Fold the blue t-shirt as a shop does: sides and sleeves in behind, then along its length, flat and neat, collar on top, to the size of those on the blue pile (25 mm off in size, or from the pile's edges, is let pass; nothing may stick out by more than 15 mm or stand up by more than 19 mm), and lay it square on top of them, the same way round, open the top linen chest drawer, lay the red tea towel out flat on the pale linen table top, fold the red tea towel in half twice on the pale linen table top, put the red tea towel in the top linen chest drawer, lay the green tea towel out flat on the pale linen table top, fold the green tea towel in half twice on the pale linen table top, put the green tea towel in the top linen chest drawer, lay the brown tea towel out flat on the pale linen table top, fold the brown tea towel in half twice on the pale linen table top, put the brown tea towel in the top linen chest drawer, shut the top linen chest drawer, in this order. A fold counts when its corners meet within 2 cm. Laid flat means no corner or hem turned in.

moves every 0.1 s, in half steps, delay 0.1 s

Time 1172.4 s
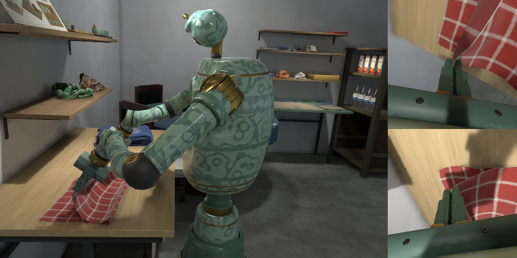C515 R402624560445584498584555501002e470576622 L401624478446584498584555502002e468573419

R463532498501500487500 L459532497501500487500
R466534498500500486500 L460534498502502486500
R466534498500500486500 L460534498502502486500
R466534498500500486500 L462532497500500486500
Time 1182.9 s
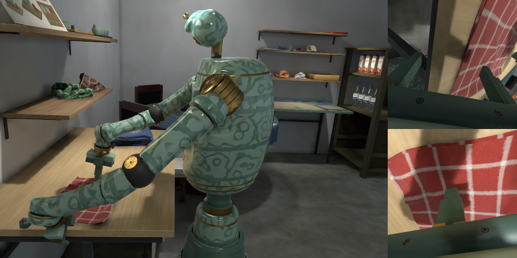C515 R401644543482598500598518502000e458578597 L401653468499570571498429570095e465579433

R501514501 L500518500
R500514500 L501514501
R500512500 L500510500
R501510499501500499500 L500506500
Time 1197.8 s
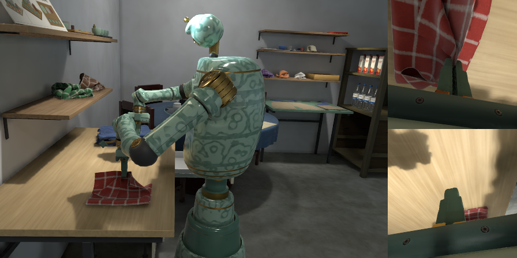C515 R431616620500594466600500502000e489560682 L433631533500600500498500600003e464579468

L501498473 B500487500
L501498476 B500488500
L499500477 B500489500
L499500480 B500490500
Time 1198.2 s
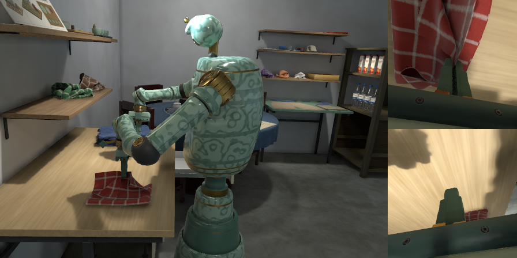C515 R431616625500594466600501502000e489560687 L433631533500600500498500600003e466579469

L501500482 B500491501
L501498484 B500493501
L501498487 B499494500
L501500490 B499495499
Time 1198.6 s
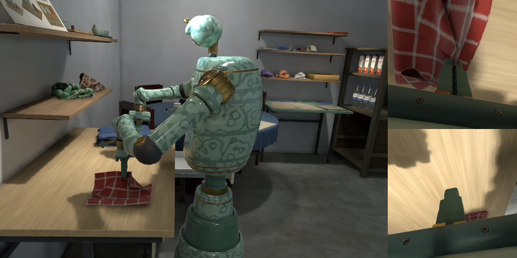C515 R431616628500594466600501502000e489560690 L433631533500600500498500600003e467578469

L503500494
B500498500
L500500497
hold
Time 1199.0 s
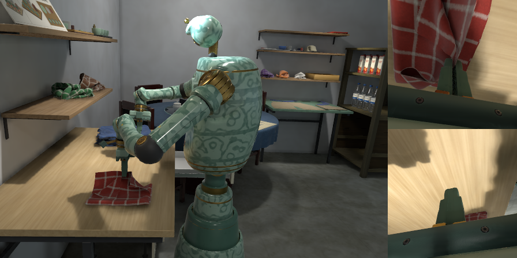C515 R431616630500594466600501502000e489560691 L434631533500600500498500600003e467578470

hold
hold
hold
L499500510487500499500
L499502518475500501500
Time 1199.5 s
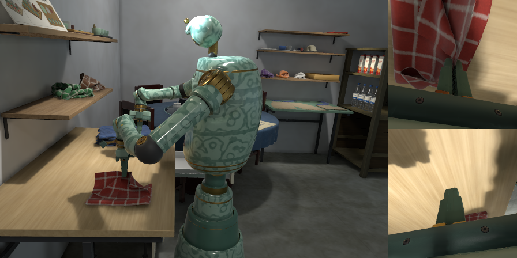C515 R431616630500594466600501502000e489560691 L434632533500600499498501600003e466578472

L498502523469500501500
L498502520467500499500
L499502518467500499500
L499502516469500501500
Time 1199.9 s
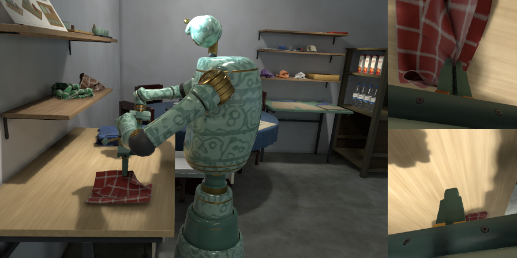C515 R431616630500594466600501502000e489560691 L433632538501597476498524597003e457574485

L499502513472500501500
L500504511473500499500
L502506510474500498500
L502508510476500499500
